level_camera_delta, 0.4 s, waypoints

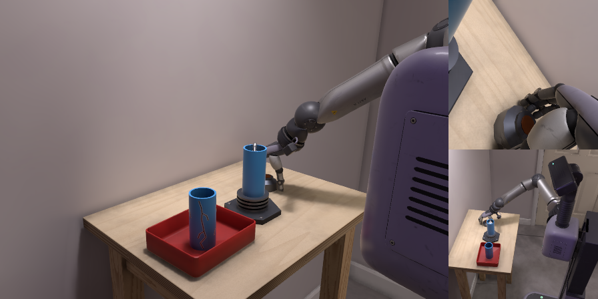R 106 364 856, 0 100 0, -80 0 60, 70, tips 13 -2 105, 18 80 106, 3 80 106, -10 80 102. Base. Camera 380, 0 31 95, 100 -1 0

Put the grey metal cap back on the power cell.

R500500500500500500472t500515500i500485500m500485500r500486500 B500500500
